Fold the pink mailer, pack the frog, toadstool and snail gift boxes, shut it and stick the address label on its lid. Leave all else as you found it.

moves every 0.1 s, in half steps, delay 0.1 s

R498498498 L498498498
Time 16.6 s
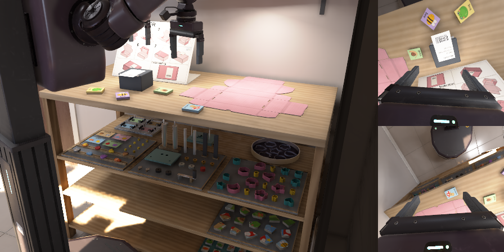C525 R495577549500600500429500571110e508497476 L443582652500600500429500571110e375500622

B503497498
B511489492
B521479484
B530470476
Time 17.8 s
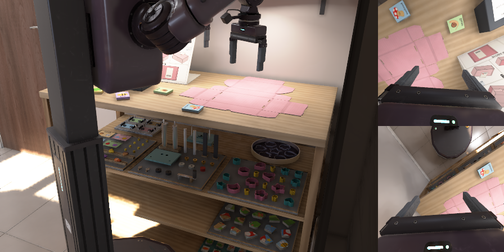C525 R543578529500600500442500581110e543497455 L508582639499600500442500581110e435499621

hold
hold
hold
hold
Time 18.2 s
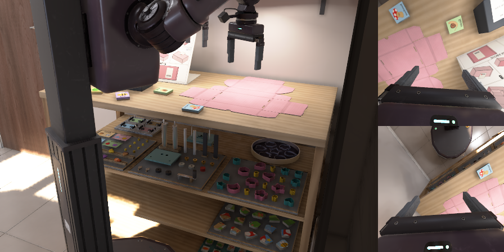C525 R541577529500600500442500581110e543497455 L506582640500600500442500581110e435500621

hold
hold
hold
hold
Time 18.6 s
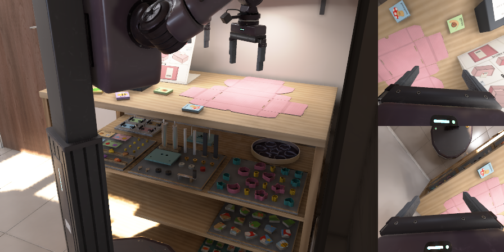C525 R542577529500600500442500581110e543497455 L507582639500600500442500581110e435500621

R500502502500494500460 L504502496500506498500
R504506506500486500460e495490514 L512506493500512498500
R506508510500478500460e489480517 L521512487500522496500
R507510514500470500500e493484520 L527516483500530494500
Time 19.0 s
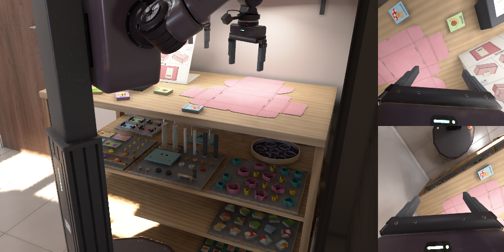C525 R543579531500600500434500575106e542495457 L510583638502600500450501587110e436500621

R507512514500466500460 L529516481500532492500
R507512514500464500460 L531518481500532492500
R507512516502464500460 L533518482500534492500
R507512516502464500460 L533516480500534492500
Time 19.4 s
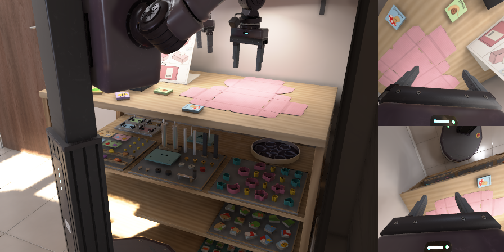C525 R545582535500600500416500554056e542494461 L517588634507600499474503596110e439502620

R507512516500464500460 L531516480502534492500e522520503
R507512516500466498460 L529518481502534492500e520522505
R507512516500466498500 L529518481500532492500e518524505
R507512516500466500500 L531516481500532492500e522526503
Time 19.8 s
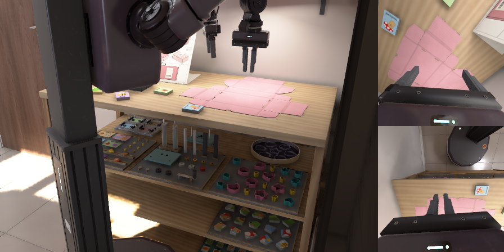C525 R547585539500600500404500529000e542494466 L525592630512599497500503600110e442506621

R507512514500464500500 L531518481500534492500
R507512514502464500500 L531518480500534492500
R507512514502466500500 L531516480500532492500
R507512516500466500500 L531516480500532492500
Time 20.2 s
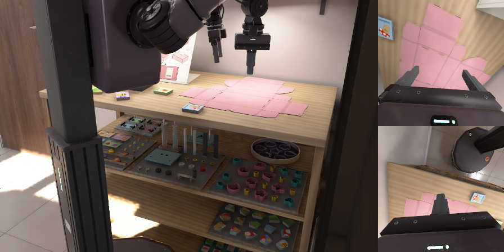C525 R549588543500600500400500502000e542494471 L532596626517598493526502597110e447509621

R507512516500464500500 L529516481500532492500
R507512516500464498500 L525516485500528494500
R507512516500466498500e507512524 L517510487500520496500
R507512516500466500500e507514524 L508504490500512496500
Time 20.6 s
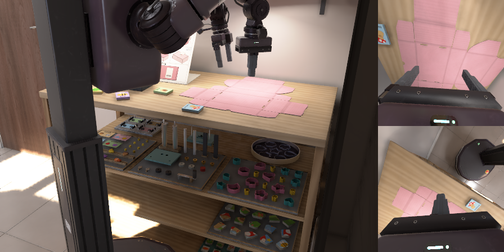C525 R551591547501600500403500474000e543495476 L538600623519598490546501589110e451511620

R507512514502464500500 L504500494500506498500
R507512516502464500500e505512522
R507512516500466500500e509520524 L498498498
R507512514500466500500
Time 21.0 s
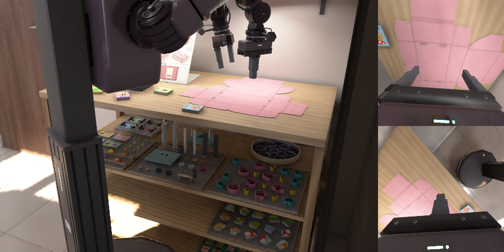C525 R553594551500600500414500449000e544498480 L539600623520597489548500588110e451511619

R507512516500466500500
R507512516500464498500e501512526
R507512514500464498500e507520522
R507512514500466500500
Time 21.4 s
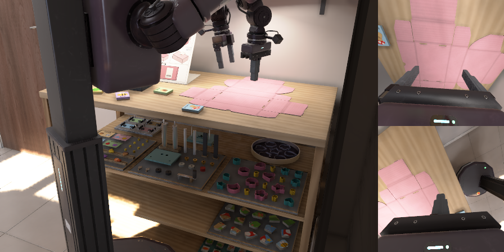C525 R555597554500600500431500427000e544500484 L539600623520597489548500588110e451511619

R507512514500468500500
R507510514502470500500
R504506510502478500500
R502504504500486500500
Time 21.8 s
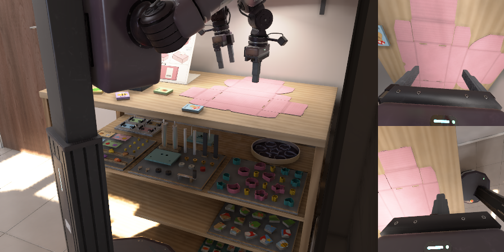C525 R557599558500600500449500414000e544501488 L539600623520597489548500588110e451511619

R500502500e504512510
R498500498500498500500
hold
hold
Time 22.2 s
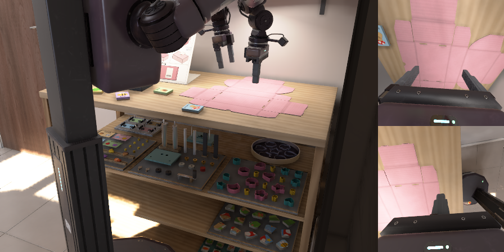C525 R557600558500600500452500412000e544502488 L539600623520597489548500588110e451511619

hold
hold
L496498498
R498496496 L496498496
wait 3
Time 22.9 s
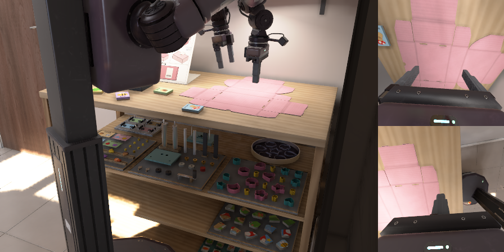C525 R557599558500600500452500412000e544502488 L538600622520597489548500588110e451511620

R490510502 L506512496498500496470
R482524503 L516530495496500492500
R470544507 L530556495495502488500
R457560510 L544574494493502486500
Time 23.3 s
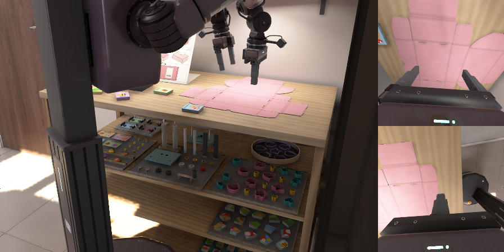C525 R555603559500600500452500412000e545505490 L541605622524596487548500588110e452516621

R451568512 L551582490491500484500
R449570512 L549582490491500482500
R451564510e498534536 L536574492493500484500
R457556510 L526562493495500488500
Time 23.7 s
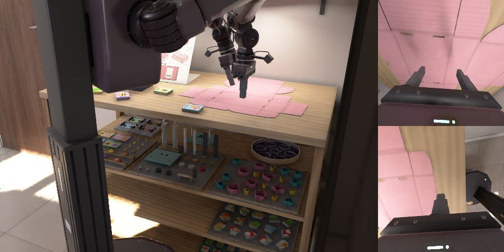C525 R544619562500600500452500412000e546513497 L552623620534592480549501587080e458531621

R470540505 L514550497498500492500
R482524501502502500500 L504538498
R492508500 L500524496
L498528496
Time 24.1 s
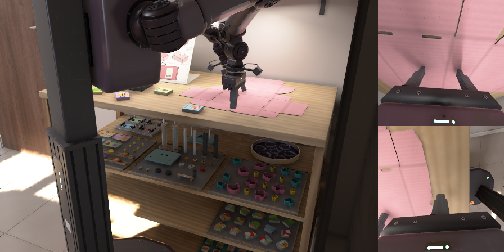C525 R538627563500600500451500413000e546517500 L555631620539590478549500587080e459537620

R504502500 L498530496
hold
hold
hold
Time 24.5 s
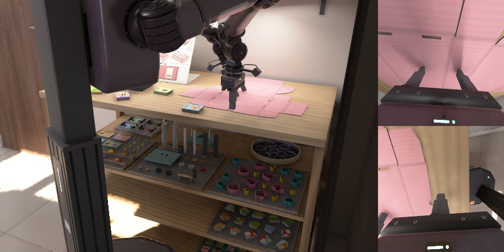C525 R538627563500600500451500413000e546517500 L555631620539589478549500587080e460537620

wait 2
R504500500
R506500502
hold
R502502500
hold
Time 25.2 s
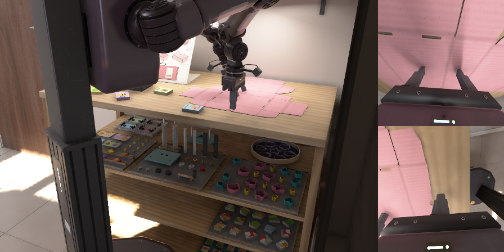C525 R539627563500600500451500413000e546518500 L555631620539589478549500587080e460537620

hold
R502516498500498500500 L498526496
R502532498 L498522496
R504532500
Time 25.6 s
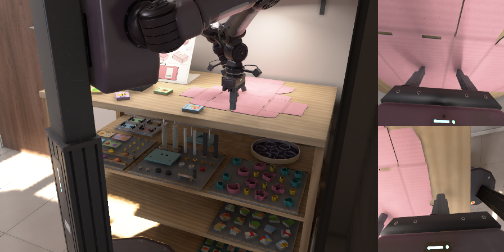C525 R539630563500600500452500412000e546520501 L555631620539589478549500587080e460537620

R504520504
R506510510
R509504516
R513504523500500500500 L496522494
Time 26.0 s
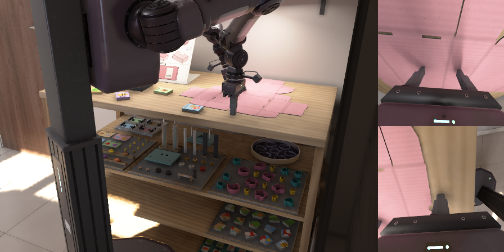C525 R540633564500600500452500412000e546522503 L555631620539590478549500587080e460537620

R515502523 L496522492
R507502512
hold
hold
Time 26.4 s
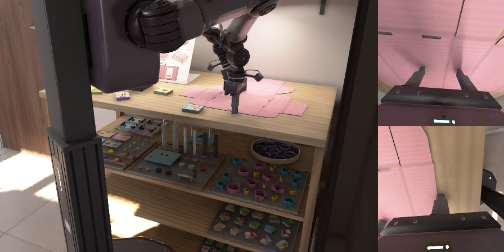C525 R541633567500600499452499412000e545522505 L555631620539589478549500587080e459537620

R506502506
R506502508
R506496510506500496500
R506490510510500494500
R507484510521500489500
